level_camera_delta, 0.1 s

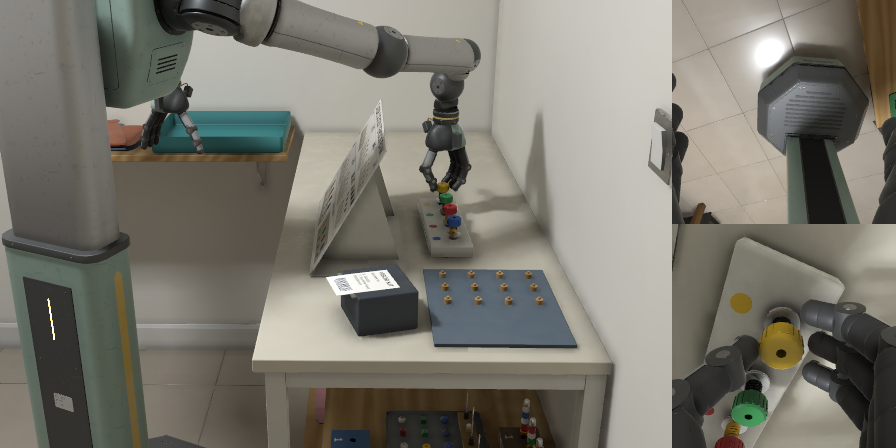R 246 640 1860, 0 100 0, 89 0 45, 31, tips 0 -25 145, 23 19 145, 0 23 147, -23 19 145. L -408 584 2006, 0 100 0, 90 0 -44, 126, tips 0 76 145, 23 -74 147, 0 -74 147, -23 -74 147. Base. Camera 721, 0 37 93, 100 1 0

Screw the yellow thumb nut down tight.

R501499500500442500506t500497499i500504500m500503500r500504500 L500500500 B500500500
